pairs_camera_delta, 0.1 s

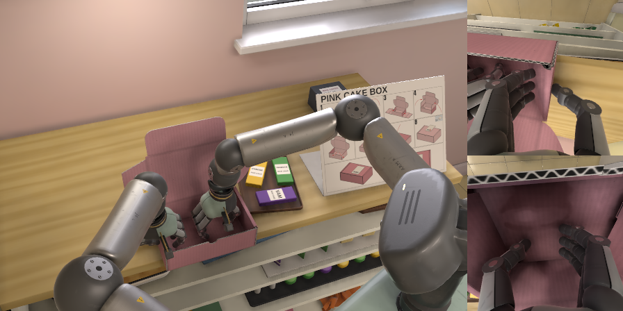R -51 188 1344, -13 66 74, -93 19 -33, 46, tips 0 -33 145, 23 31 146, 0 31 147, -23 31 146. L -177 210 1254, 2 48 88, -94 31 -15, 25, tips 0 18 142, 23 -23 146, 0 -25 146, -23 -24 147. Base. Camera 1920, 3 -75 -67

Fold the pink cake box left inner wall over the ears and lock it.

R: position x=+1 y=+9 z=+7 rotation rx=+0.6 ry=+0.6 rz=-1.0 grip=+1 thumb thumb_x=+0 thumb_y=+0 thumb_z=+0 index index_x=+0 index_y=+13 index_z=+3 middle middle_x=+0 middle_y=+0 middle_z=+0 ring ring_x=+0 ring_y=+0 ring_z=+0 | L: position x=+4 y=+14 z=+21 rotation rx=-3.9 ry=-4.6 rz=+2.8 grip=+21 thumb thumb_x=+0 thumb_y=+24 thumb_z=+6 index index_x=+0 index_y=+4 index_z=+0 middle middle_x=+0 middle_y=+0 middle_z=+0 ring ring_x=+0 ring_y=+0 ring_z=+0 | base forward=+0 left=+0 turn_left=-0.1
